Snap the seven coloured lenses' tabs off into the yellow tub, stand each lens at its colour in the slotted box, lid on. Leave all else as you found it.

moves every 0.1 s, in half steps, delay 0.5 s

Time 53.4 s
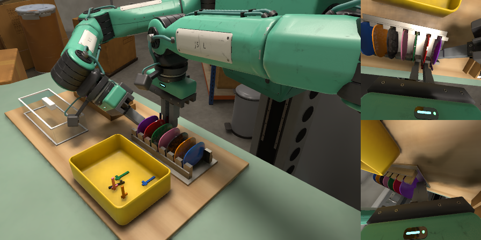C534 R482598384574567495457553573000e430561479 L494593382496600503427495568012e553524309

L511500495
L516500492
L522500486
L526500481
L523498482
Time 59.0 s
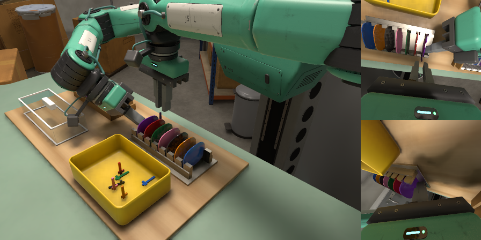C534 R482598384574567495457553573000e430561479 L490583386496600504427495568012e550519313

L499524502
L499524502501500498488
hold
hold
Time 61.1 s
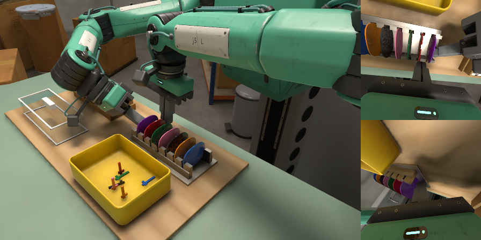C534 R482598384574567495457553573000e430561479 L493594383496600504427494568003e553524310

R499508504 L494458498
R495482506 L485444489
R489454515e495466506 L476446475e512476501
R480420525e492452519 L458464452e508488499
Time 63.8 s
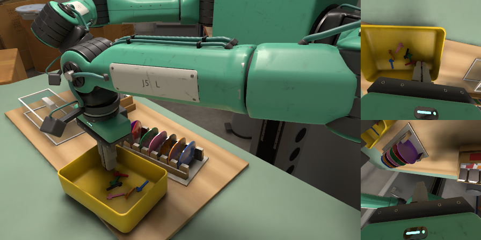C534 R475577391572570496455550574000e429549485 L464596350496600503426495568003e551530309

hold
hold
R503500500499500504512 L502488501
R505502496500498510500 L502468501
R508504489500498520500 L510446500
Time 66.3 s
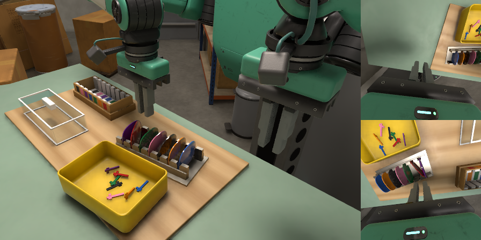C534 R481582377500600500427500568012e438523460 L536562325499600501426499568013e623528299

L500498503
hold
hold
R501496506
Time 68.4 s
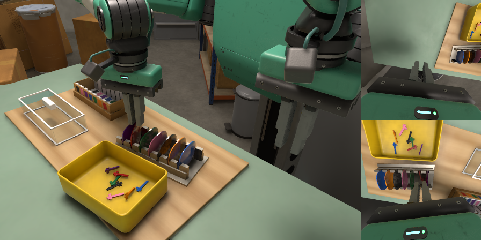C534 R476584368500600501404500529008e440527454 L539562324500600500426500568013e625527300

hold
hold
hold
hold
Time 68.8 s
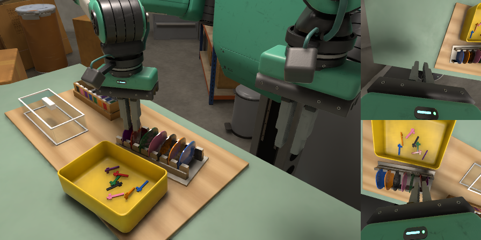C534 R475584366500600501402500519008e440528452 L539562324500600500427500568013e625527300

hold
L499496504
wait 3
R502502504498502496500
R502506504497504493500
R499512504497506493500
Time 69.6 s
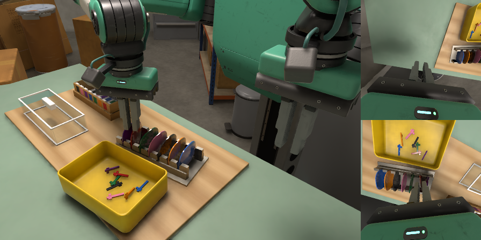C534 R475584366500600500402500519008e440527452 L538562324500600500427500568013e625527300

R500516503499506494500
R500520503
R502522501
R502514504
R502504504
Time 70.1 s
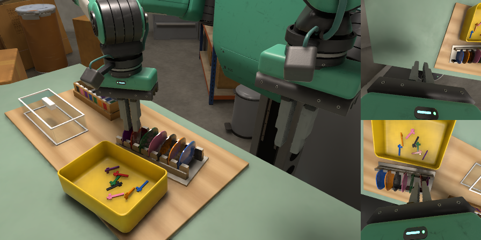C534 R475585366503600499402503521008e439529453 L538562324500600500426500568013e625527300

hold
R500498503500500500492
hold
hold
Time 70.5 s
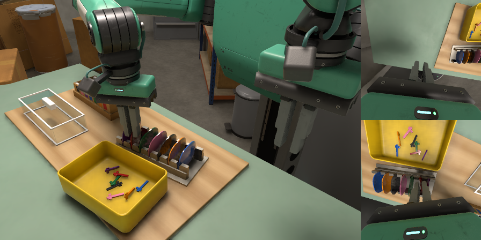C534 R475590366505600499403505523008e439532453 L538562324500600500427500568013e625527300

hold
hold
hold
R500496503
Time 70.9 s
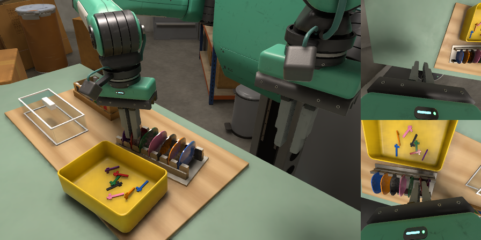C534 R475590366505600499403505523003e439532453 L538562324500600500426500568013e625527300

R500484503
R500468503
R500456503
R500452503
R498448506
R496446512500504500500
R484456533500512500500
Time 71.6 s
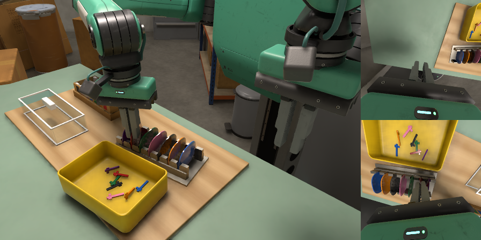C534 R475588366505600499403505523003e439531454 L538562324500600500426500568013e625527300

R472474556498520499500e480482559
R460490580498528499500
R453498592500534500500
R453504597501534498500
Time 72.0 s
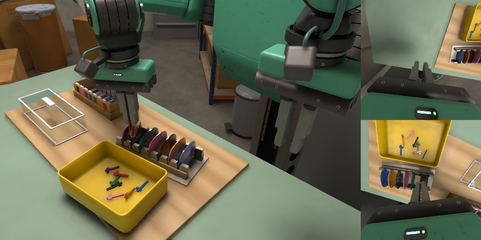C534 R475578367505600499403505523003e440525455 L538562324500600500427500568013e625527300

R451502595501534498500
R453502592500534500500
R456502589500532500500e491504595
R466502571500526500500e496502574
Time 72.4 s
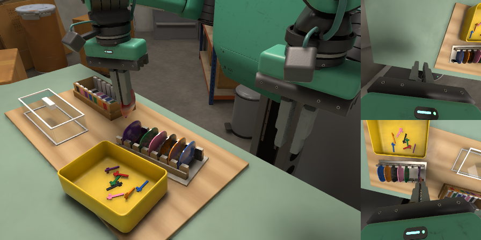C534 R468574379504600497408505539003e434523471 L538561324500600500427500568013e625527300

R477500550501518498500e498504550
R487500525
R496500509500502500500
hold
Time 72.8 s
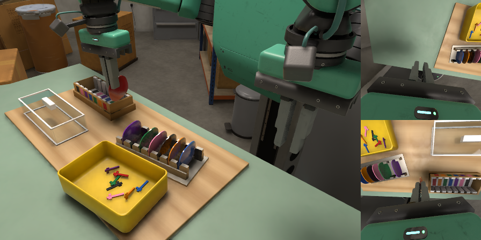C534 R458574398504600496420506560003e431525492 L538562324500600500426500568013e625527300

hold
hold
R502506501499504504500
R502516501499506509500
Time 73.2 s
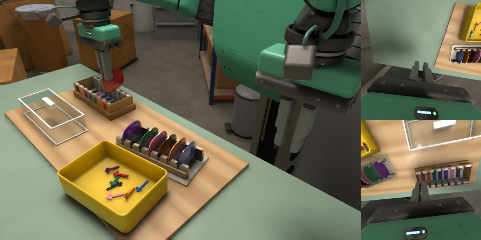C534 R454575407505600496427506569003e430525500 L538561324500600500426500568013e625527300

R503526502497506510500
R503530502496506509500
R502532501497504508500
R500532503
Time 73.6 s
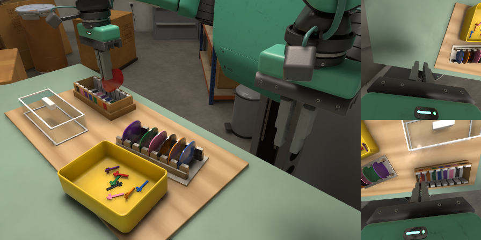C534 R454575407504600496428506569003e430525500 L538561324500600500427500568013e625527300

R502532501500500500500
R500530503
R500528503
R500526503
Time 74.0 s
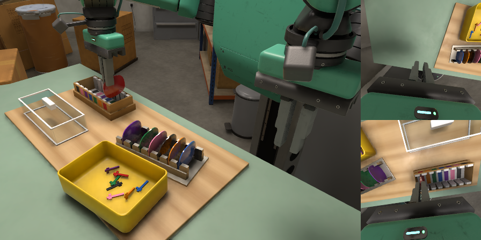C534 R454581407497600494431502572003e430527499 L538561324500600500427500568013e625527300

R500516503
hold
hold
R500500503500500500510
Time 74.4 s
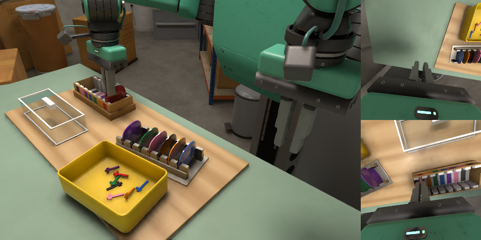C534 R454587407496600494431502572003e429530499 L538562324500600500426500568013e625527300

R500500503500500500509
hold
hold
R502490501e501490498
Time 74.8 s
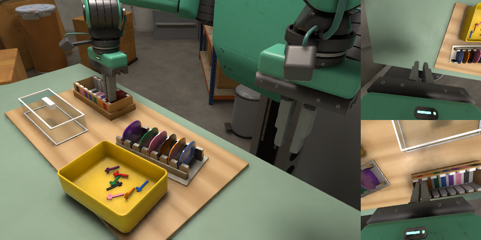C534 R454590407496600494431502572003e429531499 L538561324500600500426500568013e625527300

R502472501
R503458500
R504452498
R514462481501496498500
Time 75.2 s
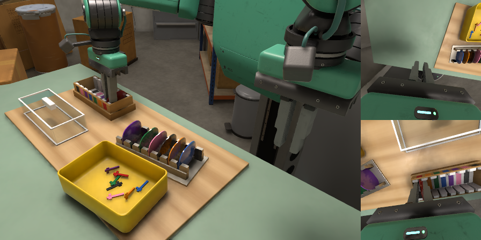C534 R454590407496600494431502572012e429531499 L538562324500600500426500568013e625527300

R529482452503488500500
R545500424504484498500e507490404
R553506410506480499500
R556506405506480499500
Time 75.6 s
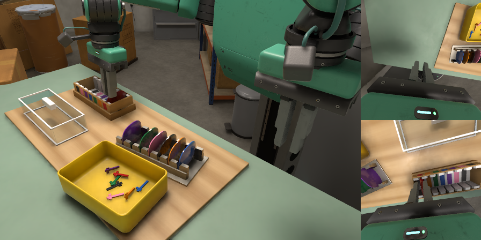C534 R454585407496600494431502572012e430527499 L538561324500600500427500568013e625527300

R558506406505480496500
R550506420504482498500
R539504439501486498500
R523502465500492500500
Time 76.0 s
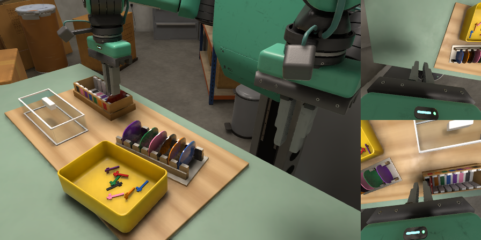C534 R461582395498600496425501566012e432525481 L538562324500600500426500568013e625527300

R509500487500496500500
hold
R500498503498500499500
hold
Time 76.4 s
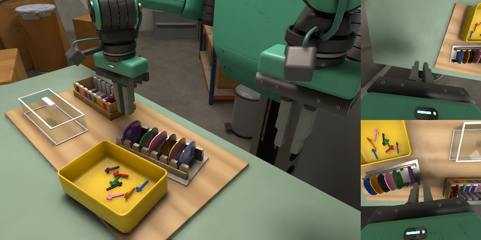C534 R472583376499600500416499555012e437526461 L538562324500600500426500568013e625527300

hold
R498514503
R498528503
R499538504e497514500
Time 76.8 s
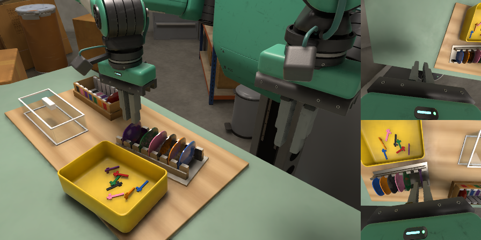C534 R474584373500600501415499553012e438526458 L538561324500600500427500568013e625527300

R500534503
R500520503
hold
hold
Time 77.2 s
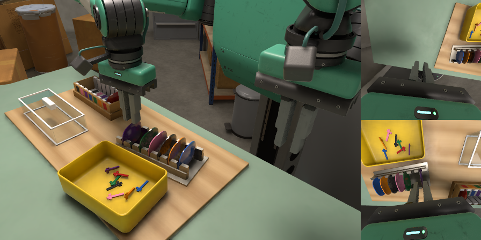C534 R474586373500600500415500553012e437528458 L539562324500600500426500568013e625527300

R500498503500500500488
hold
hold
hold
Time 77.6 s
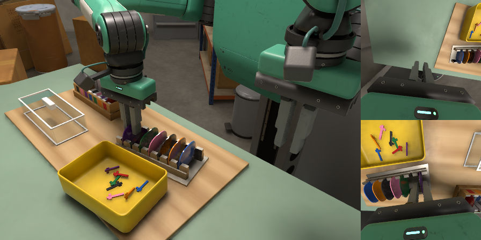C534 R474591373500600500415500553012e437530458 L538562324500600500426500568013e625527300

R500496503
R500482503
R500464503
R500450503
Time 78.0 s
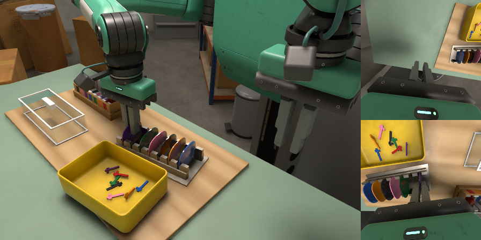C534 R474591373500600500415500553004e437530458 L538562324500600500426500568013e625527300

R501442506
R494440515
R485446528498502499500
R467464553498506499500
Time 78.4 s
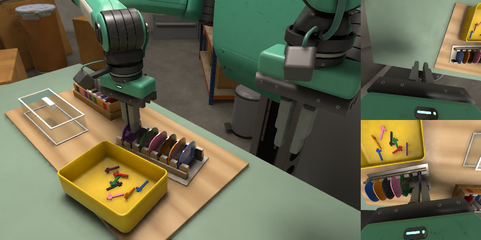C534 R473588373500600500415500553004e437528458 L538562324500600500427500568013e625527300

R452486577498508499500
R446496589498510499500e473504596
R443498592500510497500e477504604
R443500592500510497500
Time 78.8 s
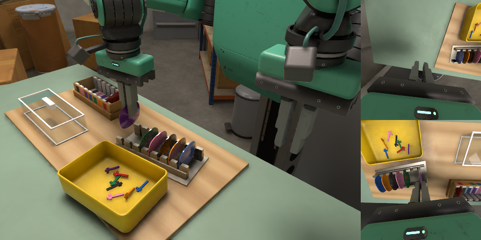C534 R472577375500600500415500553004e437523462 L539562324500600500427500568013e625527300

R443500592500510500500
R442500594500512500500
R442498594501510498500
R443500592500510497500e505514600
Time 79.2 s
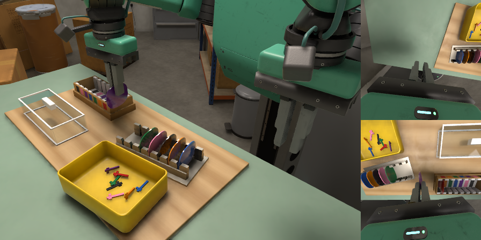C534 R461575392501600498419502559004e432523482 L538561324500600500427500568013e625527300

R446500585498510499500e511508591
R458498568500508500500e510510571
R473498547500506500500
R486498522
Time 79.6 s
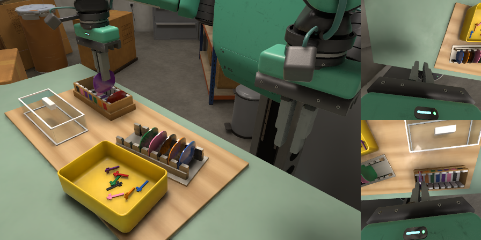C534 R449575411502600498424503565004e430527504 L538562324500600500426500568013e625527300

hold
hold
R502500501
hold
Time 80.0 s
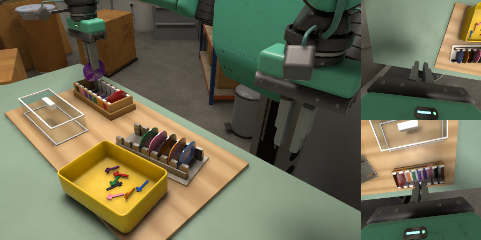C534 R440575426503600497428504569004e432529520 L538561324500600500426500568013e625527300

hold
hold
R503514502
R505532504
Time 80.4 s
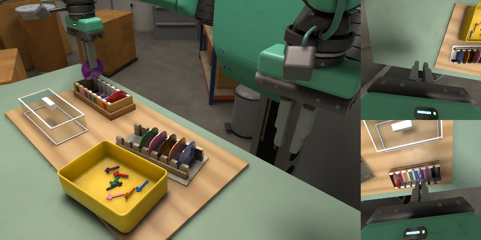C534 R439575426503600497428504569004e433529520 L538561324500600500427500568013e625527300

R503544502
R502548501502500501500
R502544501
R502538501
R500534503500500500500
R500528503e498508499
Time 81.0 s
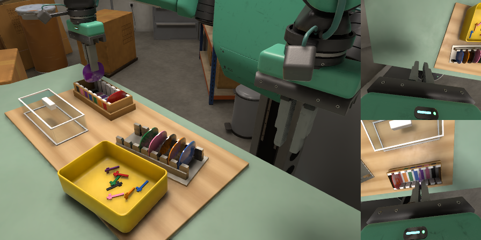C534 R440580427503600497428504569004e432532521 L538561324500600500427500568013e625527300

R502516501e499502494
R502504501e500500497
hold
hold
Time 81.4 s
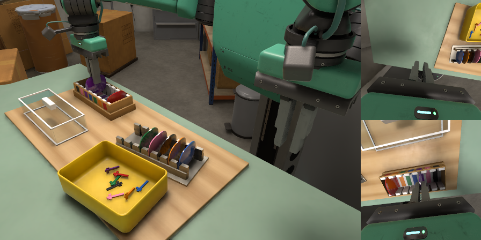C534 R440589426502600498428503569004e432535520 L538561324500600500426500568013e625527300

R502502501498500499510
R502502501498500499508
R502500501500500500500
hold
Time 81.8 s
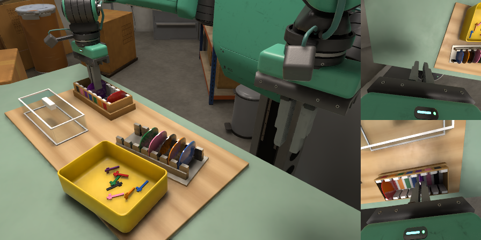C534 R440592427502600498428503569004e432535520 L538562324500600500426500568013e625527300

R502494501
R500480503
R500464503
R503452500
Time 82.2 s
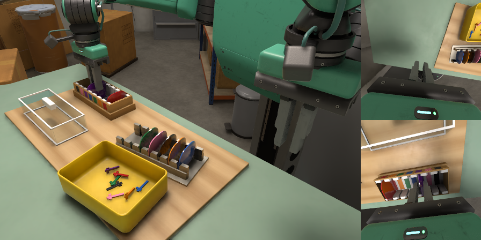C534 R440592427503600497428504569012e432536521 L538561324500600500426500568013e625527300

R509450491500498500500
R524462470500496500500
R542482449500494500500e491480437
R557496428502492501500e489480413
